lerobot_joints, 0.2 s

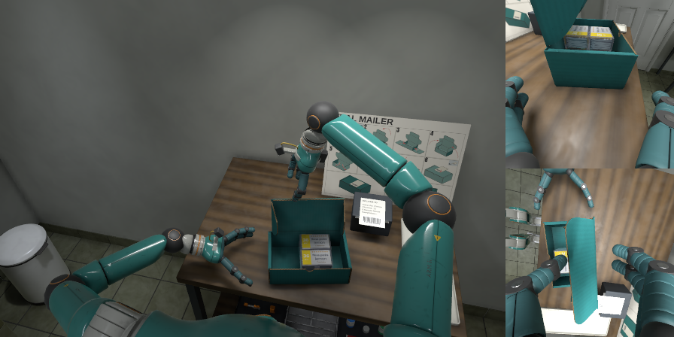R joints 114 36 -63 69 101 -92 46, 558 17 1075, 3 25 -97, 97 23 9, 60, tips 0 -39 145, 12 38 147, -12 38 146. L joints 36 61 -35 102 128 -40 12, 472 129 846, 22 -91 -34, -97 -24 -1, 126, tips 0 90 136, 12 -89 137, -12 -88 138. Torso joints 442. Base. Camera -189 -107 1791, 72 23 -65, 26 -96 -6
{"right_j1.pos": 113.6, "right_j2.pos": 36.4, "right_j3.pos": -62.8, "right_j4.pos": 68.9, "right_j5.pos": 100.6, "right_j6.pos": -92.2, "right_j7.pos": 45.9, "right_grip.pos": 48, "right_thumb_x.pos": 0.0, "right_thumb_y.pos": -39.2, "right_thumb_z.pos": 145.1, "right_index_x.pos": 11.5, "right_index_y.pos": 37.9, "right_index_z.pos": 146.7, "right_middle_x.pos": -11.5, "right_middle_y.pos": 37.9, "right_middle_z.pos": 146.5, "left_j1.pos": 36.3, "left_j2.pos": 61.5, "left_j3.pos": -34.6, "left_j4.pos": 101.7, "left_j5.pos": 128.1, "left_j6.pos": -39.6, "left_j7.pos": 11.6, "left_grip.pos": 100, "left_thumb_x.pos": 0.0, "left_thumb_y.pos": 89.9, "left_thumb_z.pos": 136.4, "left_index_x.pos": 11.5, "left_index_y.pos": -89.0, "left_index_z.pos": 137.1, "left_middle_x.pos": -11.5, "left_middle_y.pos": -88.3, "left_middle_z.pos": 137.5, "t1.pos": 442.4, "forward.pos": 0.0, "left.pos": 0.0, "turn_left.pos": 0.0}

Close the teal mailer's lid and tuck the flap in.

{"right_j1.pos": 113.3, "right_j2.pos": 36.3, "right_j3.pos": -62.9, "right_j4.pos": 68.7, "right_j5.pos": 100.6, "right_j6.pos": -92.1, "right_j7.pos": 45.7, "right_grip.pos": 48, "right_thumb_x.pos": 0.0, "right_thumb_y.pos": -39.3, "right_thumb_z.pos": 145.1, "right_index_x.pos": 11.5, "right_index_y.pos": 38.2, "right_index_z.pos": 146.7, "right_middle_x.pos": -11.5, "right_middle_y.pos": 38.2, "right_middle_z.pos": 146.5, "left_j1.pos": 39.8, "left_j2.pos": 59.2, "left_j3.pos": -38.7, "left_j4.pos": 100.9, "left_j5.pos": 126.1, "left_j6.pos": -36.8, "left_j7.pos": 13.6, "left_grip.pos": 100, "left_thumb_x.pos": 0.0, "left_thumb_y.pos": 86.9, "left_thumb_z.pos": 138.4, "left_index_x.pos": 11.5, "left_index_y.pos": -86.0, "left_index_z.pos": 139.1, "left_middle_x.pos": -11.5, "left_middle_y.pos": -86.3, "left_middle_z.pos": 139.5, "t1.pos": 443.5, "forward.pos": 0.0, "left.pos": 0.1, "turn_left.pos": 0.0}
